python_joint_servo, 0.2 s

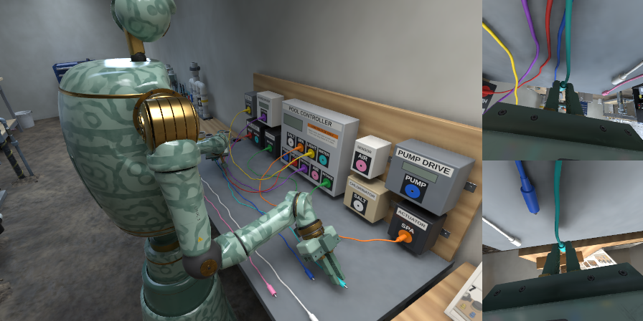R joints -1 15 0 106 8 -115 117, 357 -450 53, 11 -69 -71, 99 17 -1, 12. L joints -1 16 -18 109 16 -132 139, 340 363 48, 12 70 -70, -98 19 2, 13. Torso joints 403. Base. Camera -37 -734 655, 38 79 -48, 89 -46 -6
right.servo_j([-0.023, 0.255, -0.005, 1.852, 0.147, -2.008, 2.040])
right.gripper.move(0.012)
left.servo_j([-0.025, 0.276, -0.311, 1.909, 0.275, -2.307, 2.427])
left.gripper.move(0.013)
torso.move(0.403)
base.move(0.000, 0.000, 0.000)

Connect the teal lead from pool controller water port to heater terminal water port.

right.servo_j([-0.033, 0.265, -0.081, 1.972, 0.175, -2.052, 1.975])
right.gripper.move(0.000)
left.servo_j([-0.026, 0.379, -0.353, 2.002, 0.338, -2.279, 2.340])
left.gripper.move(0.000)
